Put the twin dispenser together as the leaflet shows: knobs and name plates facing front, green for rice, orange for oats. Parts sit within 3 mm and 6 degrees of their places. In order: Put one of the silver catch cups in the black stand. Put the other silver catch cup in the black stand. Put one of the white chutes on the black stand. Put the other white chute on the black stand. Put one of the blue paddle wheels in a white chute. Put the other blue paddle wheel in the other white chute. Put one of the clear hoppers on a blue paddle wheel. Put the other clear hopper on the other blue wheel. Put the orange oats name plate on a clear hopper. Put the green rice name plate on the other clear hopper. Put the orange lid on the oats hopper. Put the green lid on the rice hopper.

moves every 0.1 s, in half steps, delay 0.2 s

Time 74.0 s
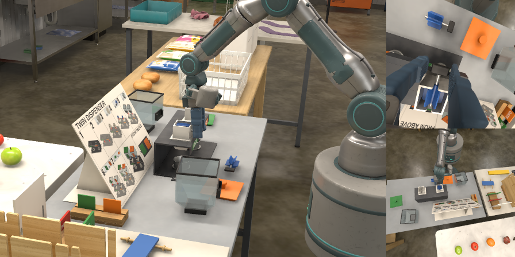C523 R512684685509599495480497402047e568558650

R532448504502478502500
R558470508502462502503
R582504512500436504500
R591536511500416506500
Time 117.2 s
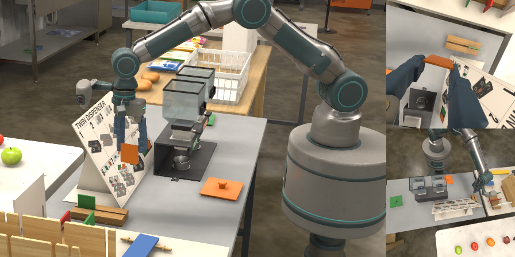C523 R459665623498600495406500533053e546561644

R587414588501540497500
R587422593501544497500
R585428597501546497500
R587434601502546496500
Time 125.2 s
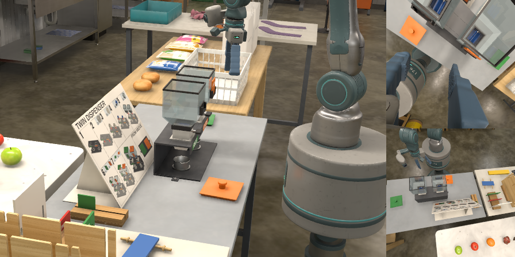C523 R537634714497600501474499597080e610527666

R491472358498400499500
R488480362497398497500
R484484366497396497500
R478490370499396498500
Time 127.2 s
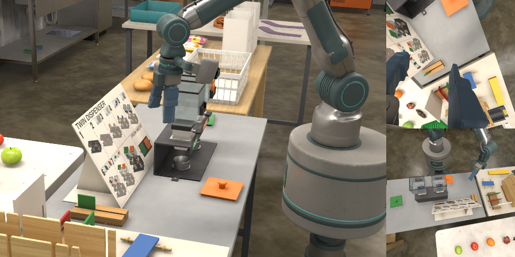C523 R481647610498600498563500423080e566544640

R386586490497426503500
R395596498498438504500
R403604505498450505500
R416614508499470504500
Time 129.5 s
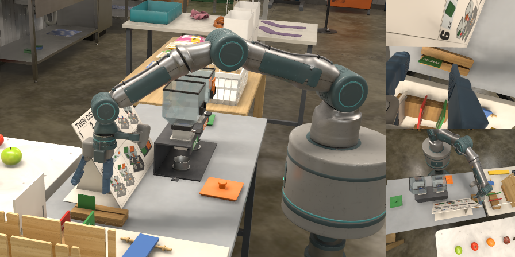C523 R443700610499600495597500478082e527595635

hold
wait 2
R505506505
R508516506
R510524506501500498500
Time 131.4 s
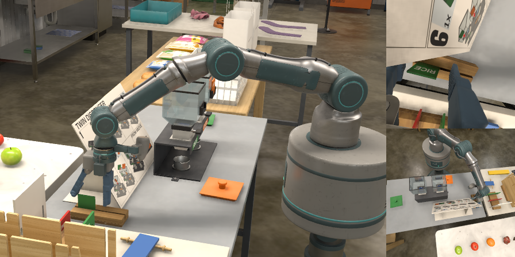C523 R443711611500600495597499478079e525602635

R502496502498500502493
hold
R502494502500500500500
hold
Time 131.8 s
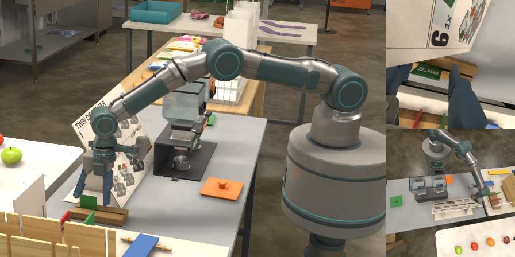C523 R443710611499600495597499478072e525601635

R504496499500500500493
hold
hold
R502494502
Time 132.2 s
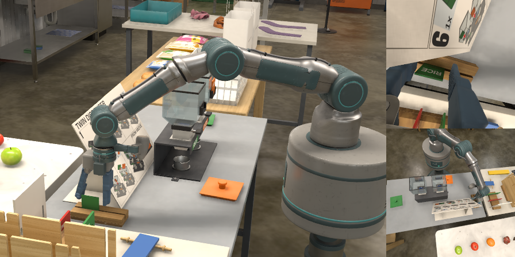C523 R443710611500600495597499478065e525601635

R502496502500500500493
R502496502
hold
hold
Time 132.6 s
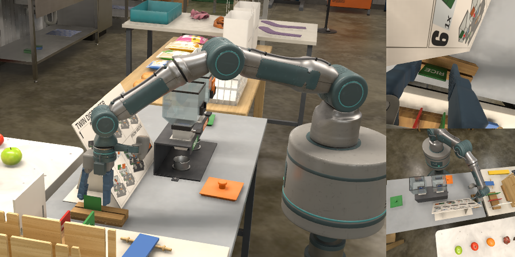C523 R443710611500600495597499478058e525602635

R502496502500500500460
R502496502500500500460
R502496502500500500490
R504496501500500500490
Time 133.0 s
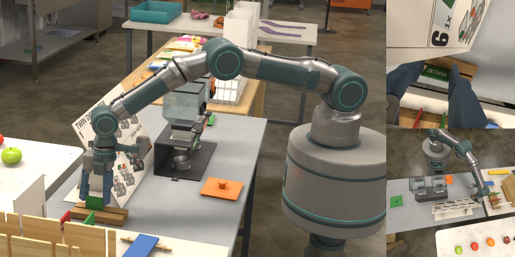C523 R443710611500600495597499478053e525602635

R504496501500500500490
hold
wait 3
R502482500
R502468502
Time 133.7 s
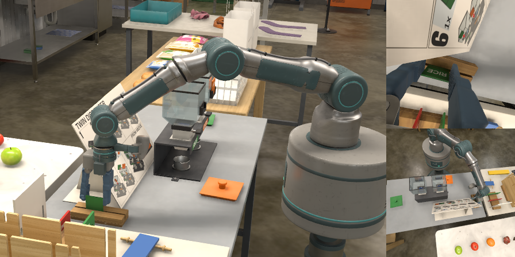C523 R443710611500600495597499478053e525602635

R502452502
R506446501
R518428496
R535412493
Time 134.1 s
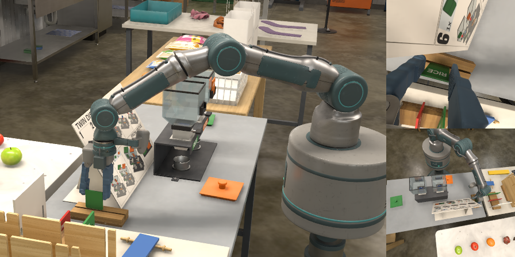C523 R443701611500600495597499478053e527597635

R562396491
R585392494
R598394500
R605398508500502498500
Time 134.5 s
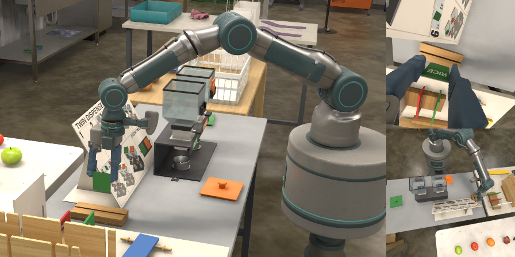C523 R456681609499600495597500477053e536576635

R608404518500514498500
R606406528500532498500
R606408540499552498500
R603410551499570498500
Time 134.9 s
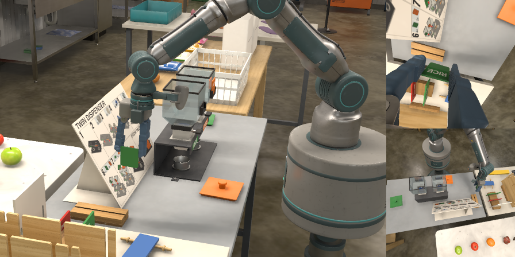C523 R476663613497600495593501464053e555553639

R598412563499584498500
R593416575499592498500
R587422586500596497500
R582428596500598497500
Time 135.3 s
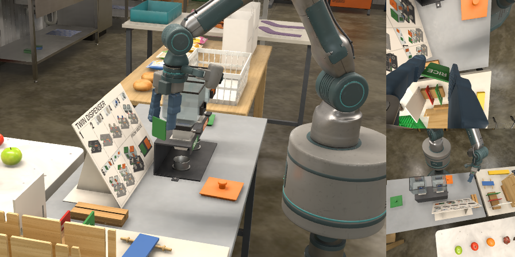C523 R495646625494600496558500418053e577537648

R575438607501592498500
R569446618502586501500
R559462627502572500500
R552476631502558500500
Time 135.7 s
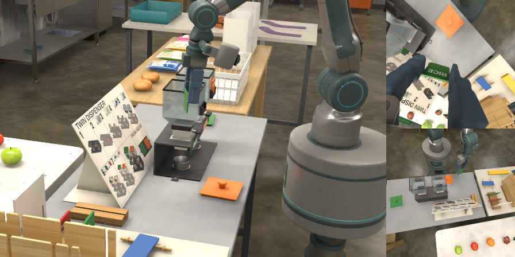C523 R508635644493600500506500400053e597529656

R543500636502534498500
R534518633
R521538616
R511552592
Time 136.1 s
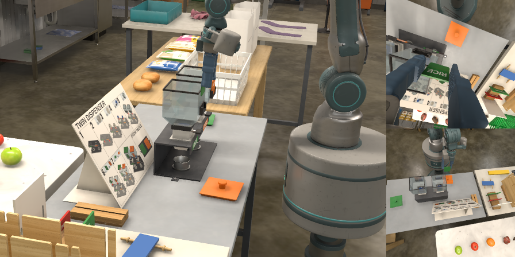C523 R517634669493600501480499402053e606527661

R503552560
R501544535
R499524515
R501510504
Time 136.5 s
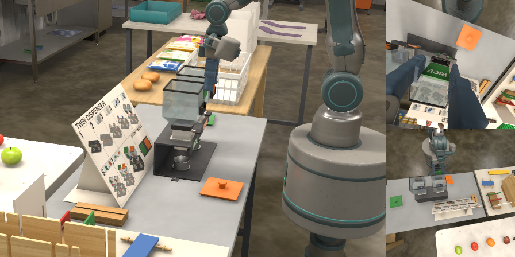C523 R518644683494600501479500402053e600528664

hold
hold
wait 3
R501498498
hold
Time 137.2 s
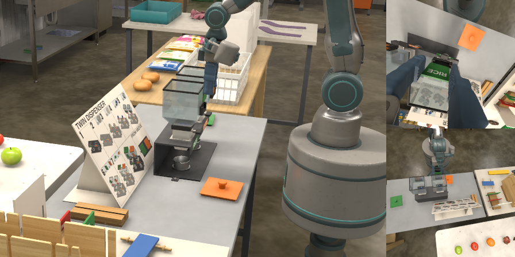C523 R518646683494600502479501402053e599529665

hold
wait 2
R502502500
R502508500499500502500
R501510498
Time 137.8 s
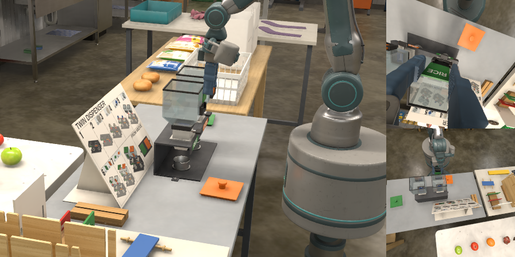C523 R518646683494600502479501402053e599529665

R503510497
R502506498
R498504500
R496504501
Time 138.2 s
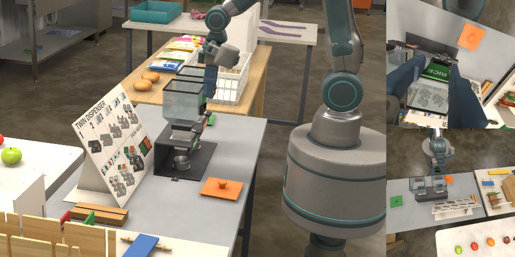C523 R518649683493600501479500402053e598529665

R498506500
R502508500498500500500
R504510499
R502510500
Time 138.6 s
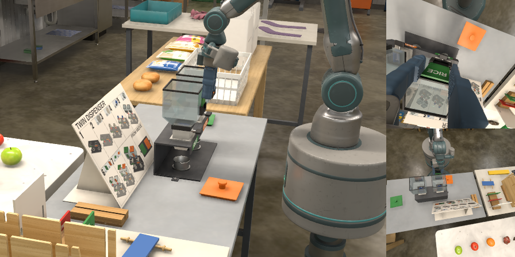C523 R517650683493600501479499402053e597529665

R502510500500500498500
R502510500
R502510500500498498500
R502508500
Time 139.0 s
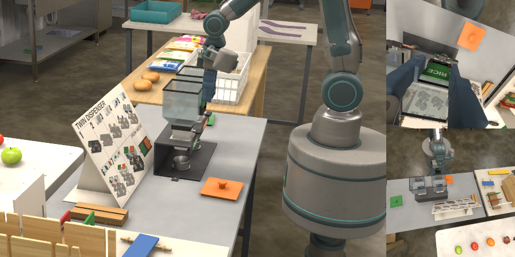C523 R517653683494600500479499402053e594530666

R502508500500500498500
R502506500
R502506500
hold
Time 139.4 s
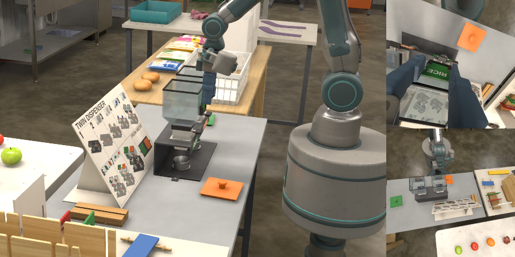C523 R517655683495600500480499402053e592530666

hold
hold
R502498502500500500510
hold
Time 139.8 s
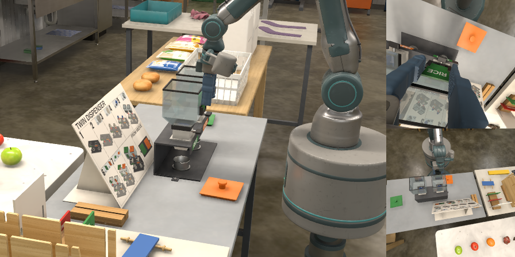C523 R517655683495600500480499402053e592530666

hold
R502498500
R502498498
R501498496
R501498494
